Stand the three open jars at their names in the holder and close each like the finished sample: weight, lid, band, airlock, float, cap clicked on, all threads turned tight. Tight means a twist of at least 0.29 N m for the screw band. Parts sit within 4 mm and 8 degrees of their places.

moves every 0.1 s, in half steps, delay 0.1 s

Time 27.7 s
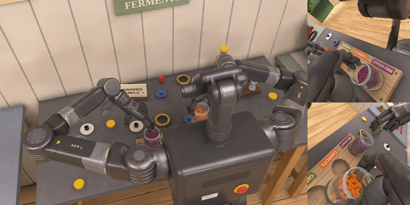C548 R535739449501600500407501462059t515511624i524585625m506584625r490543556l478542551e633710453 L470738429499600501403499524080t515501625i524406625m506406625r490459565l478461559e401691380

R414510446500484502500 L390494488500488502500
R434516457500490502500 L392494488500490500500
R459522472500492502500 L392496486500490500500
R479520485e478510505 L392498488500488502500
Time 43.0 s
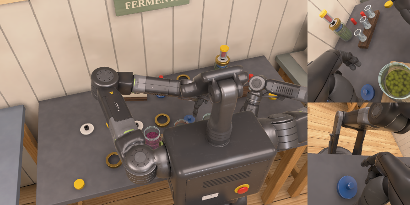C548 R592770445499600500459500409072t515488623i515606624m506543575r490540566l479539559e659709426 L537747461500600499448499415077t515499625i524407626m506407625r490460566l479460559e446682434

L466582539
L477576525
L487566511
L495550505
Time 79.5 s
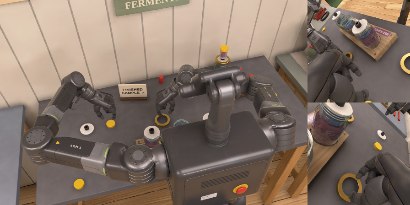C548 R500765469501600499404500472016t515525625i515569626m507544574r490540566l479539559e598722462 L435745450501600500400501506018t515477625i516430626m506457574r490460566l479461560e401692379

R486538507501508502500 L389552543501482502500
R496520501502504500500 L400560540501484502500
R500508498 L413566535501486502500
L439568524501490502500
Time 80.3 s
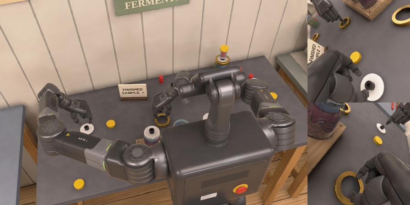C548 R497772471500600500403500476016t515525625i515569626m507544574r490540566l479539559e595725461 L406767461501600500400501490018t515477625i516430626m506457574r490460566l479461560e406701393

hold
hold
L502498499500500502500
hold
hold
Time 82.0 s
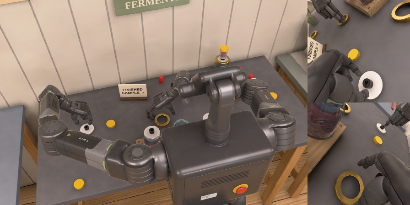C548 R497772471500600500403500476096t515488623i523603625m506606625r490540566l479539559e595726461 L405770461500600500401500489018t515477625i516430626m506457574r490460566l479461560e407702394

R502524499t500507501m500494500 L505512497
R502518500t500506500m500495500 L502518499t500496500i499504500
R502516500t500505500i501503498m500495500 L502524499t500494500i499506500
R502514499t500505500i501505498m500495500 L502522499i500507500
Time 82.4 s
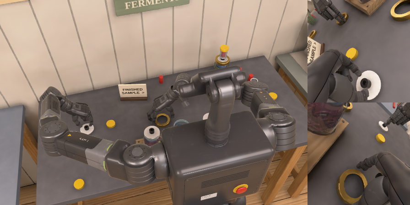C548 R497776471500600500403500476087t515495624i523596627m506599625r490540566l479539559e595728460 L406773461500600500401500489017t515476625i515431626m506457574r490460566l479461560e407703394

Rt500506500i501508498m500495500 L504514499t500495500i501507500
R502502499t500506500m500495500 Lt500495500i501508500
Rt500505500i500507498m500495500 Lt500499499i500504499
Rt500505500m500495500 Lt501493498i501508497m500500499r500500499l500500499
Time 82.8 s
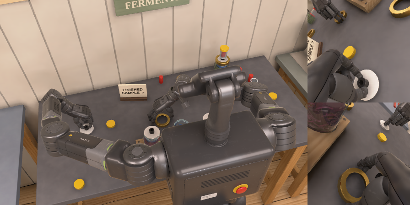C548 R497779471500600500403500476079t515503624i524602626m506592625r490540566l479539559e594729459 L406776461500600500401500489009t515471625i515438627m506457574r490460566l479461560e408705395

R502498499t500505500m500495500 Lt501487496i502512495m500500497r500500497l500500497
Rt500501500m500499500 Lt502484495i503514495
Rt500505500i500497501m500498500 Lm500500497r500500497l501500497
Rt500511500i500495502m500495500r500500497l500500498 Lt502484496m500500497r500500497l501499497
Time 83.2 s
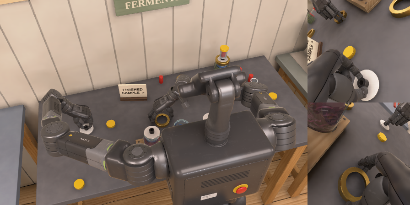C548 R497779471500600500403500476077t515505624i524604625m506590625r490540566l479539559e595729459 L406776461500600500401500489007t515470624i516439625m506456572r490460563l479461557e408705395

Rt500516500i500493502m500492500l501500497 Lt501486496i501514495m500500497
Rt500514500m500492499r500500497 Lm500500497r500500497l500500498
Ri500496501m500489499r500500497l501501498 Lt502485496m500500497r500500497l500500498
Rr500500497l500500498
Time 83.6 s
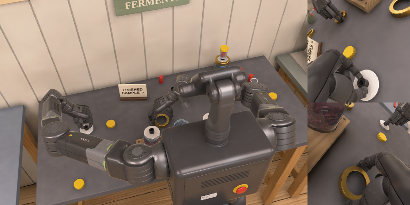C548 R497779471500600500403500476070t516509625i524597627m506591625r490540563l479540557e595729459 L406776461500600500401500489008t515470624i515440625m506456568r490460560l479460554e408705395

Rr500500497l500500498 Lm500500497r500499498l500499498
Rr500500497l500500498
L502496499m500500497
Rr500501497l500501498 Lm500499498r499499499l500499499
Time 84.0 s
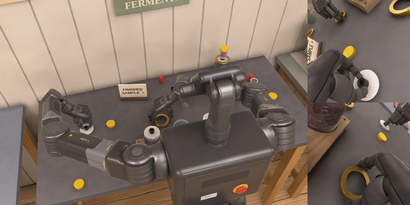C548 R497779471500600500403500476069t516509625i524596627m506591625r490540560l479540554e595729459 L406776461500600500401500489008t515470624i515440625m506456565r491460558l479460552e408705395

L504494499
hold
Rt499511499r499501499l500501498 Lm500500499r500498499
hold
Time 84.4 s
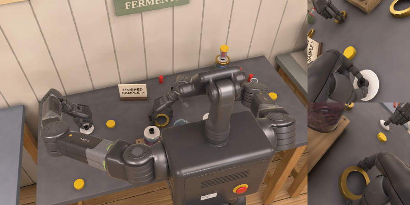C548 R497779471500600500403500476069t516509625i524596627m506591625r491541557l478541552e595729459 L406776461500600500401500489008t515470624i515440625m506455563r490459557l478459551e408705394

hold
R504480499500502500500i500499500r500502499 L505476497
R510460500500504500500 L511452497500502500500
R526440504500506500500 L529428492500504500500
R545436509500508500500 L550420487500504500500e481462467
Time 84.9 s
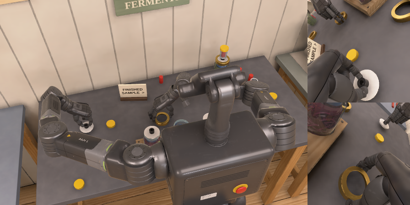C548 R498774471500600500402500478069t515509624i523595627m506591625r490543556l478542551e596727460 L407771461500600500401500490008t515470624i515440625m506455563r490457556l478459551e407703393

R572438515500512500500 L578416482500506500500e480460462
R594444521500514500500e587468496 L602418477498506500500e485464461
R604454521500514500500e594470488 L617426475498508500500e489472469
R600462520498514500500e587474480 L626432473500508498500e493478478
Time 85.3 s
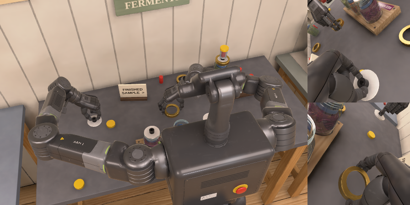C548 R512763474500600500401500486069t515509624i523595627m506591625r490543556l478542551e608722460 L423755458499600500400499494008t515470624i515440625m506455563r490457556l478459551e403696386

R586470519498512500500e573480479 L628440473500508498500e497482489
R570476515500508500500e558482481 L628446471500508498500e500484500
R551482510500506500500 L630452472498510500500e505486515
R537486507 L632452472500510500500e507484522
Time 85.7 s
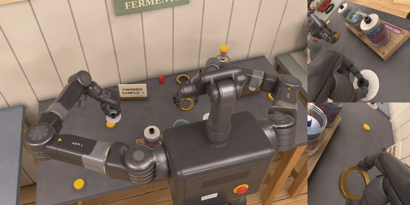C548 R527758478500600500400500493069t515509624i523595627m506591625r490543556l478542551e623718456 L447745453500600500400500499008t515470624i515440625m506455563r490457556l478459551e402692383

R520492503 L634456473500510498500e512482534
L635460471500508498500
L635462471499508498500
L633466470500508500500
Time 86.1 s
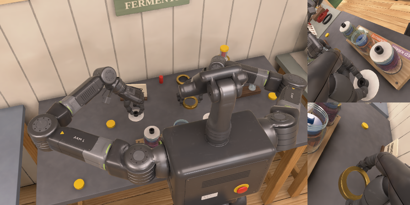C548 R531756479500600500400500494069t515509624i523595627m506591625r490543556l478542551e627715455 L473736448499600500400499506008t515470624i515440625m506455563r490457556l478459551e404688389

L637470469500510498500e538476573
R502498499 L635478469500508498500e547470577
L631490470500508498500
L620500473500506500500
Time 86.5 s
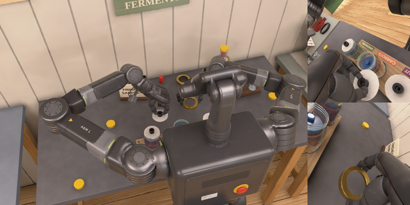C548 R531757479500600499400500494069t515509624i523595627m506591625r490543556l478542551e627716455 L499732442499600500401499512008t515470624i515440625m506455563r490457556l478459551e411684403

L598518478500506498500
L572532482500504498500
L542540489e526510529
L520536494
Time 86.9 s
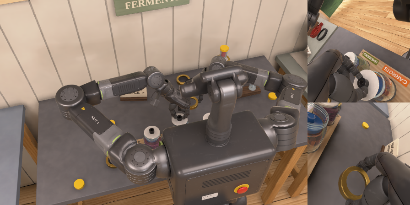C548 R531757479500600500400500494069t515509624i523595627m506591625r490543556l478542551e627716455 L517736439499600500401499515008t515470624i515440625m506455563r490457556l478459551e421683416

L505520497
L501508496
hold
L500498498500502500500
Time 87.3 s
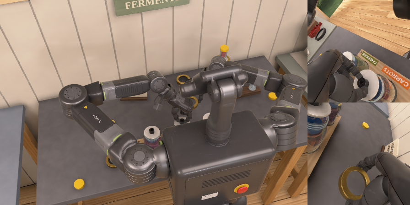C548 R531757479500600500400500494069t515509624i523595627m506591625r490543556l478542551e627716455 L518740438500600500401500515008t515470624i515440625m506455563r490457556l478459551e423684418

hold
Rt499512499i500499500m501488499
hold
L499498498
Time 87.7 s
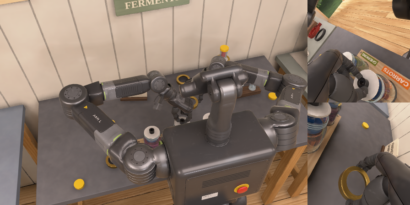C548 R531757479500600500400500494068t515509624i524594627m506591625r490543556l478542551e627716455 L518740439500600500401500516008t515470624i515440625m506455563r490457556l478459551e423684418

hold
L497500497
L497500497
hold
hold
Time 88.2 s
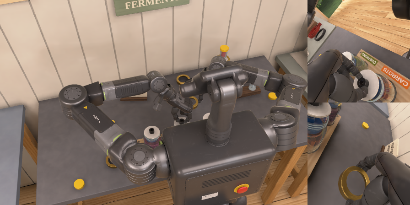C548 R531757479500600500400500494068t515509624i524594627m507591625r490543556l478542551e627716455 L518740438500600500401500516008t515470624i515440625m506455563r490457556l478459551e423685418

hold
L500500500
L500502500502500500500
L502504500
L500506498
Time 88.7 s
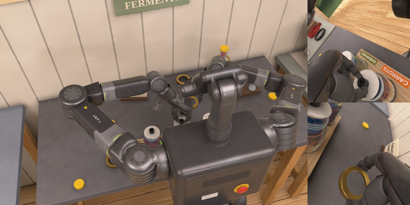C548 R531757479500600500400500494068t515509624i524594627m507591625r490543556l478542551e627716455 L518741439500600500401500516008t515470624i515440625m506455563r490457556l478459551e423685418

L500508498
Rt501513499m500487498 L500508498
L500508498
L500508498
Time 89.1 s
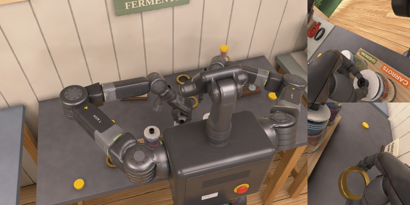C548 R531757479500600500400500494068t515509624i524594627m507591625r490543556l478542551e627716455 L518742439500600500401500516008t515470624i515440625m506455563r490457556l478459551e423686418

L499508498
L499508498t500485495i502513496
L499506498
L500502498
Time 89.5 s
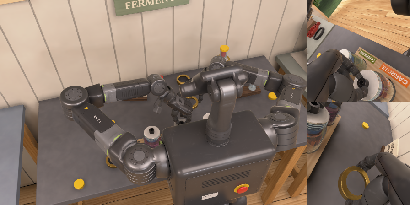C548 R531757479500600500400500494068t516509624i524594627m507590625r490543556l478542551e627716455 L518744439500600500401500516008t515470624i515439626m506455563r490457556l478459551e423687418

hold
hold
hold
Rt500515499i500499500 Lt502488497i502511497
Rt500519498i500496500m499485498 Lt501495499i501504499
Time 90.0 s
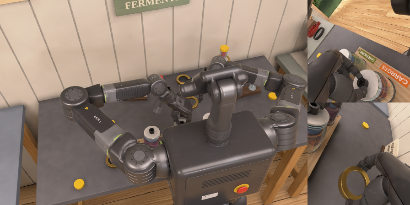C548 R531757479500600500400500494068t516509624i524594627m507590625r490543556l478542551e627716455 L518745439500600500401500516008t514470624i515439626m506455563r490457556l478459551e423687418

Rt500520498i499496501m499484498 Lt500501500i500499500
Rt500521498i499496501 Lt500501500
Rm500483498 Lt500502500i500498500
Lt500502500i500498500
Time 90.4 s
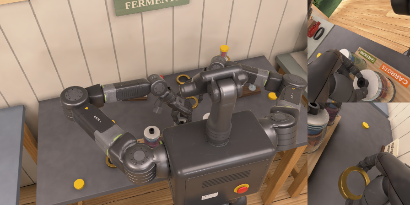C548 R531757479500600500400500494067t516509624i523593628m505590625r490543556l478542551e627716455 L518745439500600500401500516010t515471624i515437626m506455563r490457556l478459551e423687418

Lt500505500i500494500m500500501r500500501l500500501
Lm500501505r500502504
Lt500502500m500501504r500501503l501502505
Lm500500506r500502506l500501503
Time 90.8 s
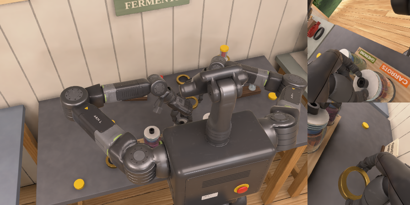C548 R531757479500600500400500494067t516509624i523593628m505590625r490543556l478542551e627716455 L518745439500600500401500516017t514476624i515432626m506456564r490458557l478459552e423687418

Lm500499504l501503504
Lm500499504r500500504l501502503
Lm500500502r500500502l501501503
Lm500500502r500500502
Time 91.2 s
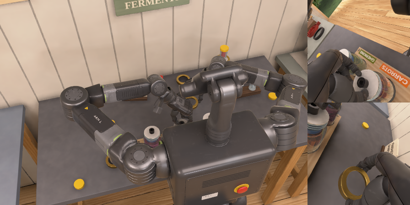C548 R531757479500600500400500494067t516509624i523593628m505590625r490543556l478542551e627716455 L518745439500600500401500516018t514476624i516431626m506455571r490459564l479462557e423687418

L499496498m500500502r500500502
L498480500500498502500r500500502l500499501
Rt499521497i501496500 L497460503500496500500t501501500m500500502
L484446523500488500500
R499496498 L466446545500478500500m500501501e484472480
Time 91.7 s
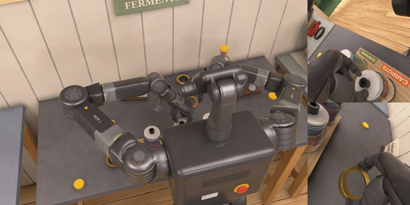C548 R531757479500600500400500494067t515509624i523593628m505590625r490543556l478542551e627716455 L518741439499600500401499515018t515476624i516431626m506456573r490460566l479461559e423685418

R497490489500490500500 L445454573500468500500e476476472
R491480479500476500500 L432464593500462500500e476484472
R487470468500460500500 L423472605500454500500e479490474
R485464461500450500500 L423480607502452500500e486492482
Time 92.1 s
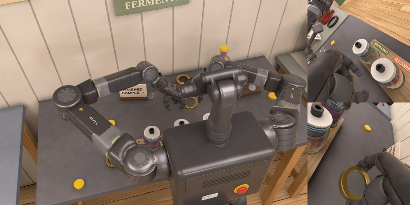C548 R531756478500600500400500490067t515509624i524592627m506590625r490543556l478542551e626716456 L511733449499600500400499500018t515477624i516431626m507457574r490460566l479461559e419681413

R484460455500438500500 L422484609502448500500e491492487
R483456453500428500500 L422488609502448500500e496492493
R483456451500422500500 L422492609502446500500e503492503
R483458453500422500500 L423496607502448500500e510494511
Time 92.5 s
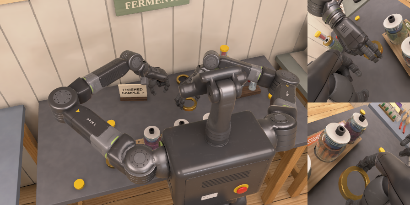C548 R528748469500600500413500450067t515509624i524592627m506590625r490543556l478542551e618714460 L493729473500600500407500463018t515477624i516431626m507457574r490460566l479461559e417680411

R485460453500422500500 L425502605502448500500e514498518
R485460453500422498500 L425510605502450500500e519502523
R485460453500422498500 L431522599501454502500
R485462453500422498500 L437536590501458502500
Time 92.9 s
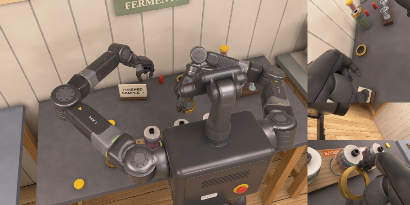C548 R524740461500600500450500413067t515509624i524592627m506590625r490543556l478542551e605710464 L478730494500600500425500434018t515477624i516431626m507457574r490460566l479461559e420679413

R483464453500422500500e424458515 L455548569502466500500
R483466451500422500500e429430514 L468554548502474500500
R482470446500422500500e430412510 L484550525502482500500
R481478442500424500500e425414503 L493538511501488502500
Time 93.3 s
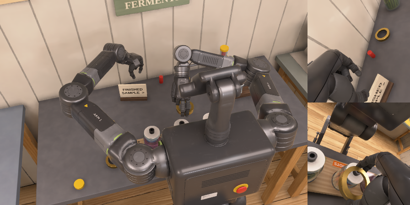C548 R521734452500600500502500400067t515509624i524592627m506590625r490543556l478542551e590702467 L468738509500600500443500418018t515477624i516431626m507457574r490460566l479461559e424683418

R483498444498426500500e429424495 L500524502
R485520451498430500500e432436490
R491536469500442500500e441472490
R498544483500452500500e457490492
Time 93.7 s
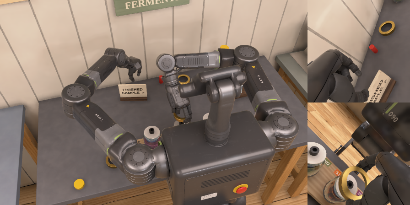C548 R517733441500600500550500413067t515509624i524592627m506590625r490543556l478542551e577687467 L466744511499600500448500415018t515477624i516431626m507457574r490460566l479461559e424685419

R501542494500470500500e475492494 L504498499500500500500
R502536499500486500500e483496496
R502522499e494502499
Rt500521498i499496501m501483498
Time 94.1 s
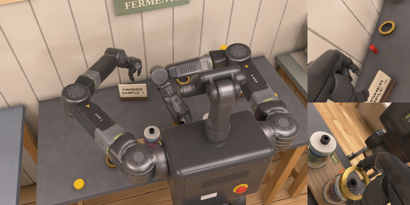C548 R516741440501600500568500427067t515509624i524592627m506590625r490543556l478542551e571685466 L466744511499600500448500415018t515477624i516431626m507457574r490460566l479461559e425685419

hold
hold
hold
hold
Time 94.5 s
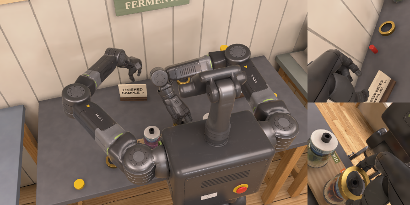C548 R516743439501600500568499427067t515509624i524593628m506590625r490543556l478542551e571685466 L467744511499600500448500415018t515477624i516431626m507457574r490460566l479461559e425685419

L504496499
L506496499
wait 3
R503500497
R505502495t501521498
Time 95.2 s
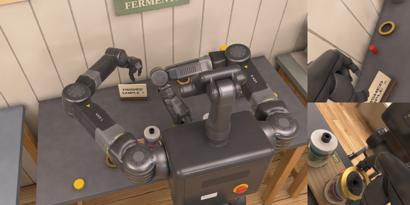C548 R516743439501600500568499427067t515509624i524592628m506590625r490543556l478542551e571685466 L467744511499600500448500415018t515477624i516431626m507457574r490460566l479461559e425685420

R506506493
R505506495
R503508497
R502508499
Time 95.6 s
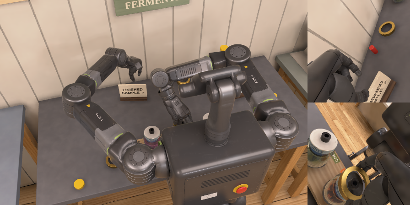C548 R517744439501600500568500427067t515509624i524592628m506590625r490543556l478542551e571686466 L467744511499600500448500415018t515477624i516431626m507457574r490460566l479461559e425685420

R502508499
R502508499
R502508499
R502508499
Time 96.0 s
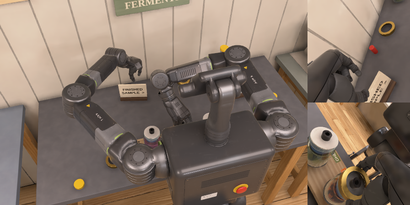C548 R517745439501600500568499427067t515509624i524592628m506590625r490543556l478542551e571687466 L467744511499600500448500415018t515477624i516431626m507457574r490460566l479461559e425685420

R502508499
hold
L503496497
R502498499t502522498i499497500m499484498 L502498499
hold
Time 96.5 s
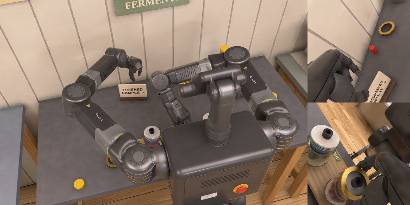C548 R517747439501600500568500427067t515509624i524592628m507590625r490543556l478542551e571688466 L467744511499600500448500415018t515477624i516431626m507457574r490460566l479461559e425685420

hold
hold
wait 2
R502500499500514500500t501525497i499495501m500482498
R504500499500548502500t501526496m500482497
